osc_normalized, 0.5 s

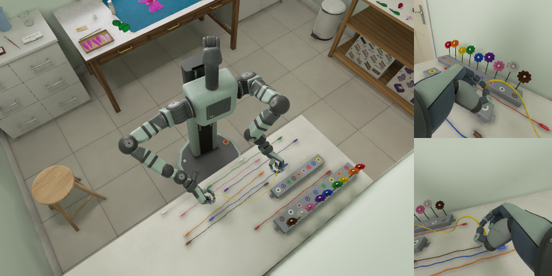R 509 -217 174, 30 81 -50, 94 -35 1, 0, tips 14 30 90, 16 44 92, 5 37 55, -9 35 49. L 539 130 169, 75 -43 -50, -50 -87 1, 0, tips 14 -30 91, 16 -45 92, 6 -37 55, -8 -36 49. Base. Camera 928 -433 1570, -46 21 -86, 45 89 -3

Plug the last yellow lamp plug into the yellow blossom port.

[0.003, -0.020, -0.007, 0.003, 0.000, 0.000, 1.00, 0.000, 0.000, 0.000, 0.000, 0.000, 0.000, 0.000, 0.000, 0.000, 0.000, 0.000, 0.000, 0.003, -0.020, 0.000, 0.003, 0.000, 0.000, 1.00, 0.000, 0.000, 0.000, 0.000, 0.000, 0.000, 0.000, 0.000, 0.000, 0.000, 0.000, 0.000, -0.051, 0.264, 0.043]
